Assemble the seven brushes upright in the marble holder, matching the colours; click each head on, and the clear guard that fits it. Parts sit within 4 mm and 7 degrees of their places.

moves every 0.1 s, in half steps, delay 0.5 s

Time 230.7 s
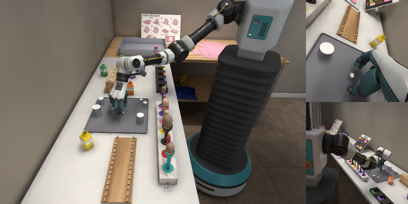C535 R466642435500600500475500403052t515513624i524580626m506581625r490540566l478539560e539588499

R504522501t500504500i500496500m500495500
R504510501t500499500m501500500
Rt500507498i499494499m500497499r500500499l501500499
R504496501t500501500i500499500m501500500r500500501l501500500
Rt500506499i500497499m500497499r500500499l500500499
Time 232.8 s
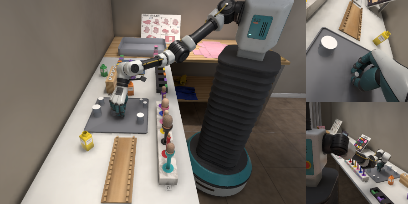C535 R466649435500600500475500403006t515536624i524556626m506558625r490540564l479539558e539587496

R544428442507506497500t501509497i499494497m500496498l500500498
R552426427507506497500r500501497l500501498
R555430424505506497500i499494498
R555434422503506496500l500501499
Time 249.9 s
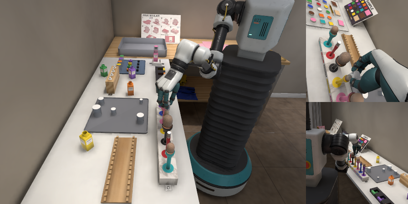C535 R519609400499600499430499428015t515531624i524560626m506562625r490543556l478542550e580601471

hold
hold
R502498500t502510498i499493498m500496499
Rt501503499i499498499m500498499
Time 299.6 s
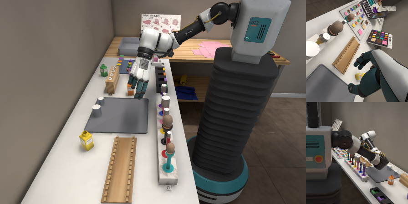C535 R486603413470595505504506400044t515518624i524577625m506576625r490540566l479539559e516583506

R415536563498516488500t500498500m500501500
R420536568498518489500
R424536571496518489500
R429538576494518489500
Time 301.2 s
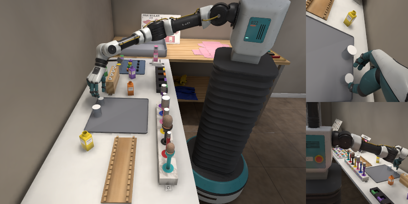C535 R433636460500600500463500407042t515518624i524575626m506575625r490540566l479539560e510568517

hold
R506494499
hold
hold
hold
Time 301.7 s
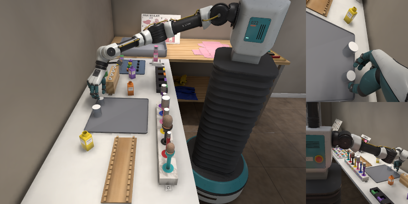C535 R433638461500600500463500407042t515518624i524575626m506575625r490540566l479539560e510569516

R506514501500502500500
R506532501
R508538501
R506528501
R506514501
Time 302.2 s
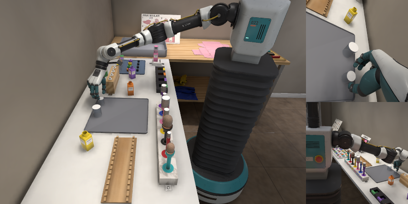C535 R433638461500600500463500407042t515518624i524575626m506575625r490540566l479539560e510568517

hold
R504494501
hold
hold
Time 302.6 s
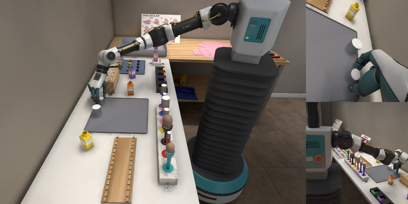C535 R433645461500600500462500407042t515518624i524575626m506575625r490540566l479539560e512574513

Rt500505500i500493500m500495500
hold
Rt500505500i500493500m500495500
Rt500505500i500493500m500495500
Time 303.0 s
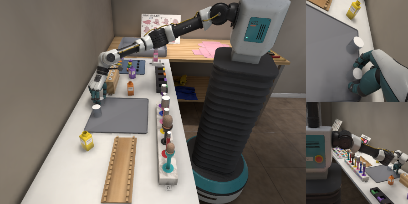C535 R433646461500600500462500407042t515518624i524575626m506575625r490540566l479539560e512574512

Ri500493500m500495500
Rt499500500i500498499m500495500
Rm500495500
Rt500505499i499495499m500499499
Rt501511498i499493499m500498499r500500499l500500499
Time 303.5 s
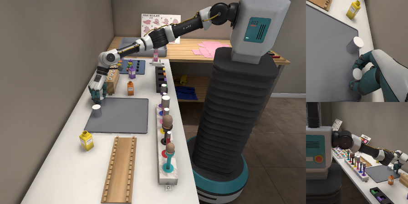C535 R433646461500600500462500407030t515524624i524568626m506570625r490540566l479539560e512574512

Rt501514497i499492498m500497498r500500497l501500497
R506488501t502513497m500496498
R504472501i499492498r500500497l501501497
R508454491r500500497l501500497
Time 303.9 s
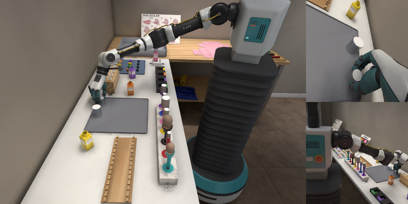C535 R433646461500600500462500407028t515523625i524565625m506565626r490540566l479539560e512574512

R515442472502500498500m499495499l500500498
R527438448503502496500i498491498r500500497l500500498
R536436425503502494500t502513497l500500498
R545442412503502494500m500495498r500501497l500501498
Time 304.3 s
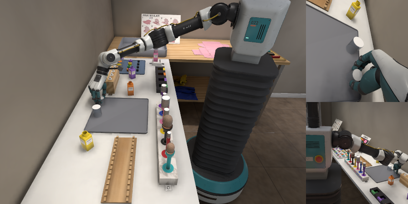C535 R433645461500600500462500407025t514525624i524564626m507566625r490540563l479539557e512573513

R550450405501504494500l500501498
R552456403501506496500t502514497
R554460403500506498500i498491497r499501499l500501499
R558462404500506498500t503515497i498490497
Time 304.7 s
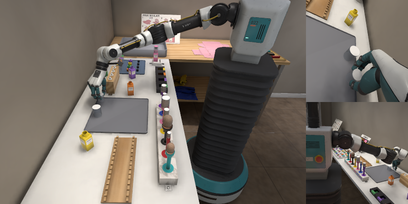C535 R436634453502600501462502408025t515525624i524564626m506565625r490540560l479539554e510569516

R562464405500506500500r500501499l500501499
R564464407500508500500r500501499
R565464409500508500500t502516496
R567464410500508500500r500501499
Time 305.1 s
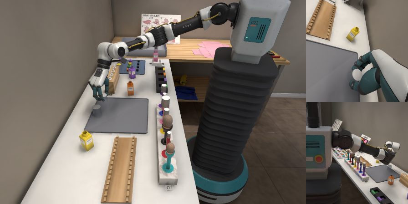C535 R446625434505600503459505409025t515525624i524564626m506565625r490541557l479540552e512576508

R569466410500510502500m500495498
R571466414500510502500
R572464414500510502500
R574464417500510502500
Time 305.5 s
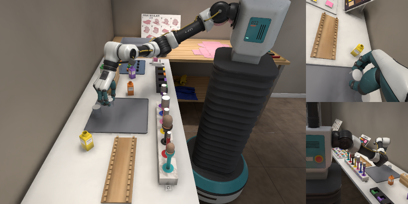C535 R458618415506600502454505411025t515525625i524564626m506565625r490542556l478542551e518585493

R578466419500510502500
R577466421499512504500
R579466422499512504500
R584466420499512504500
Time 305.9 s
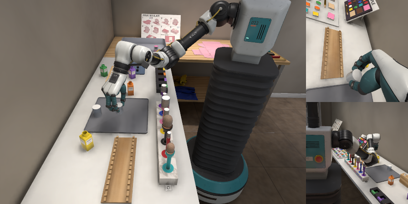C535 R472611396505600502448504415025t515525625i524564626m506565625r490543556l478542551e528592473

R585468423499512504500
R587472425497512504500
R587476425497512504500
R582486432499510504500
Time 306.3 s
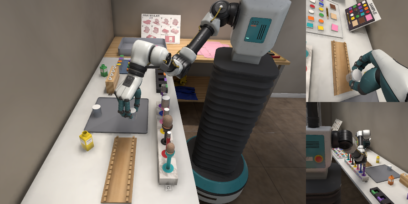C535 R486606381504600501442503418025t515525625i524564626m506565625r490543556l478542551e538593459

R574502441499508504500
R555518458499506504500
R532530477500504502500
R513526492
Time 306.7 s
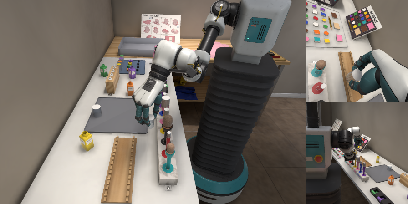C535 R505599363502600499434501425025t515525625i524564626m506565625r490543556l478542551e559589439

Ri499489496
hold
hold
hold
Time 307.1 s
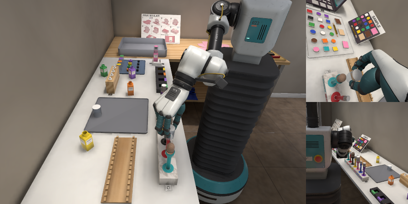C535 R517600352499600499431499428025t515525625i524564626m506565625r490543556l478542551e568587434

hold
hold
R502498502
R500498502
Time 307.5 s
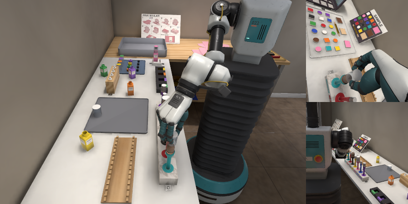C535 R519604351499600499430499429024t515525625i525563626m506565625r490543556l478542551e570588434

hold
hold
Rm500496499
hold
hold
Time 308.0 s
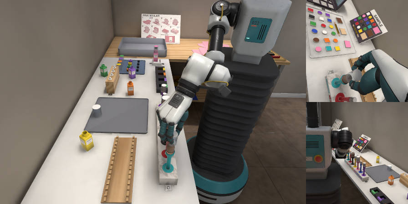C535 R519604351499600499430499429024t515525625i525563626m506565625r490543556l478542551e570588434

R502506502498502500500
R502518500498502498500
R502528500
R502528502
R502524502
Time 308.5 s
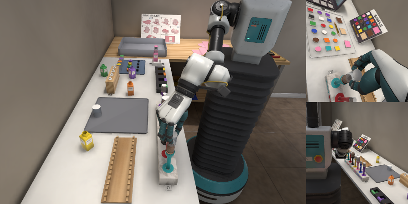C535 R518604351499600499430499429025t515525625i525563626m506565625r490543556l478542551e570588434

R504518503
R504514501
R504514501
R502508500
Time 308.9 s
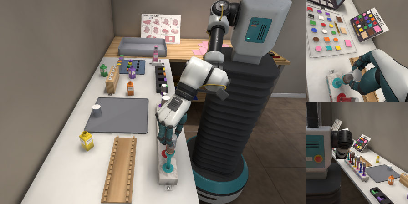C535 R518609351500600498429499429025t515525625i525563626m506565625r490543556l478542551e570589436

hold
hold
Rt504516496i497489496
hold
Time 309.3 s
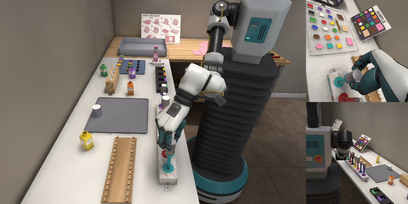C535 R518613351500600499429499429025t515525625i525563626m506565625r490543556l478542551e570591437

Rt502508498i499494498m500498499
Rt499500500i501500500m500501500
Rt499498500i501502500m500502500
Rt499496500i500504500m500504500
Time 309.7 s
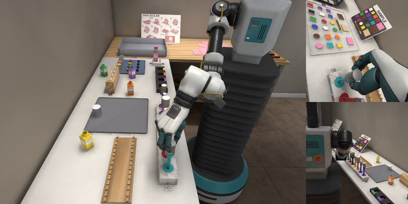C535 R518614351500600498429499429025t515525625i524563626m506565625r490543556l478542551e570591437

Rt500496500i500504500m500504500
Rt500498500i500505500r500500501l500500501
Rt501501500m500502500r500498504l500499503
Rt501502500i499502500r500497505l501497504
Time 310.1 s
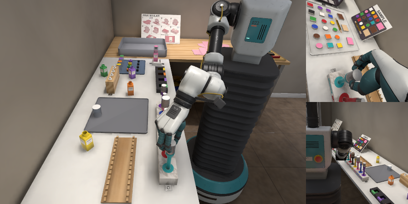C535 R518614351500600499429499429028t514523625i525565626m506566625r490543556l478542551e570591437

R504490503t501502500r500498506l500499504
R504478503502500502500l500499502
R503470505504500503500t500501500l500500502
R503468505r500500502
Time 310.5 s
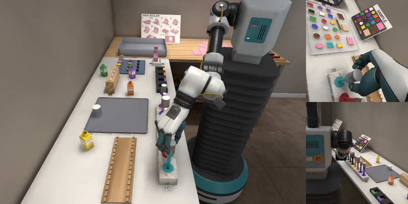C535 R518614351500600499429499429035t514520625i525570626m506570625r490542557l478541552e570591437

R504476503r500500502l501500502
Rr500500502
Rr500500502l500500502
Rl500500502
